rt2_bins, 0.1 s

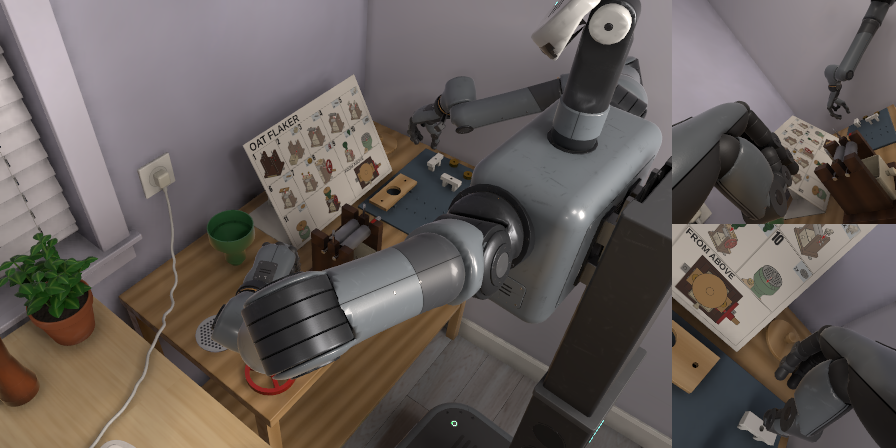R 565 -417 116, -5 -19 -98, 100 4 -6, 34, tips 17 21 124, 26 72 125, 6 72 125, -13 41 66. L 390 247 260, 30 -57 -77, -38 67 -64, 0, tips 23 -44 80, 24 -48 124, 6 -44 75, -13 -40 67. Base. Camera -179 725 1090, 50 -52 -69, -72 -69 0

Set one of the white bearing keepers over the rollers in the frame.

0 124 123 127 128 125 129 163 128 128 128 128 128 128 128 128 128 128 128 128 128 128 128 128 128 128 255 128 128 128 128 128 128 128 128 128 128 128 128 128 128 128
